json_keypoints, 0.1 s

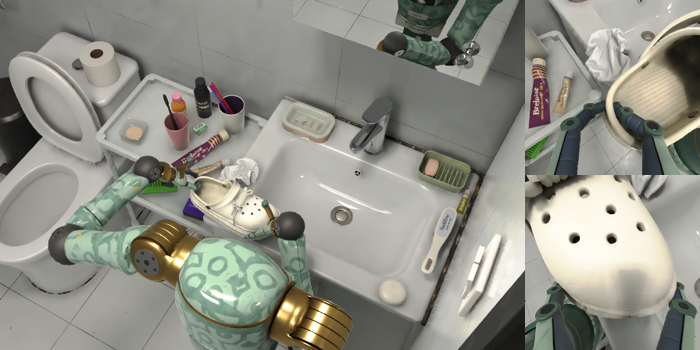R 315 95 857, 25 51 -82, 90 -44 0, 83, tips 0 -52 95, 0 52 94. L 341 300 877, 53 -42 -73, -62 -79 0, 3, tips 0 4 95, 0 -10 97. Camera -306 -256 2164, 48 27 -83, 47 -88 -2
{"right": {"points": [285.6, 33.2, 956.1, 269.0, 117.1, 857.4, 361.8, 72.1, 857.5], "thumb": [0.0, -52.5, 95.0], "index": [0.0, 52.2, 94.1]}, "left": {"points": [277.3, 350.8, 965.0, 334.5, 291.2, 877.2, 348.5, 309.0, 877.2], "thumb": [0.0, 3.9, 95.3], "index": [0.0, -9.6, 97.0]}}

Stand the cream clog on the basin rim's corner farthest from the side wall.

{"right": {"points": [286.6, 34.1, 948.2, 273.1, 117.5, 849.7, 361.6, 73.3, 849.8], "thumb": [0.0, -14.5, 99.0], "index": [0.0, 15.3, 99.1]}, "left": {"points": [276.3, 350.0, 955.1, 334.1, 290.9, 867.5, 346.6, 306.5, 867.5], "thumb": [0.0, -14.1, 82.3], "index": [0.0, 24.0, 70.5]}}
